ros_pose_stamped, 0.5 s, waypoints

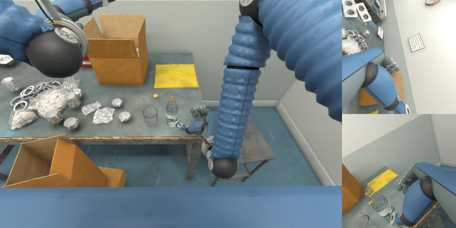R 553 -82 138, 60 60 -53, 71 -71 0, 84, tips 26 20 198, 37 129 200, 7 130 199, -22 131 194. L 664 259 569, 95 -30 5, -30 -91 29, 154, tips 26 17 196, 37 -167 199, 7 -168 200, -22 -169 194. Camera 97 2 712, 65 0 -76, -1 -100 0
right_pose: {position: {x: 0.5528, y: -0.0824, z: 0.1383}, orientation: {x: -0.809, y: -0.336, z: -0.447, w: 0.183}}
right_gripper: {position: 0.0837}
right_thumb: {thumb_x: 0.0264, thumb_y: 0.0199, thumb_z: 0.1981}
right_index: {index_x: 0.0368, index_y: 0.1292, index_z: 0.1996}
right_middle: {middle_x: 0.0072, middle_y: 0.1298, middle_z: 0.1994}
right_ring: {ring_x: -0.0218, ring_y: 0.1310, ring_z: 0.1937}
left_pose: {position: {x: 0.6643, y: 0.2586, z: 0.5687}, orientation: {x: 0.690, y: -0.006, z: 0.691, w: 0.213}}
left_gripper: {position: 0.1536}
left_thumb: {thumb_x: 0.0264, thumb_y: 0.0173, thumb_z: 0.1964}
left_index: {index_x: 0.0371, index_y: -0.1670, index_z: 0.1985}
left_middle: {middle_x: 0.0070, middle_y: -0.1676, middle_z: 0.1996}
left_ring: {ring_x: -0.0221, ring_y: -0.1686, ring_z: 0.1937}

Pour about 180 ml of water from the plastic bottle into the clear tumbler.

right_pose: {position: {x: 0.5573, y: -0.0781, z: 0.1331}, orientation: {x: -0.811, y: -0.336, z: -0.442, w: 0.183}}
right_gripper: {position: 0.0840}
right_thumb: {thumb_x: 0.0266, thumb_y: 0.0195, thumb_z: 0.1981}
right_index: {index_x: 0.0368, index_y: 0.1295, index_z: 0.1997}
right_middle: {middle_x: 0.0072, middle_y: 0.1295, middle_z: 0.1997}
right_ring: {ring_x: -0.0218, ring_y: 0.1303, ring_z: 0.1937}
left_pose: {position: {x: 0.6643, y: 0.2580, z: 0.5688}, orientation: {x: 0.690, y: -0.006, z: 0.692, w: 0.213}}
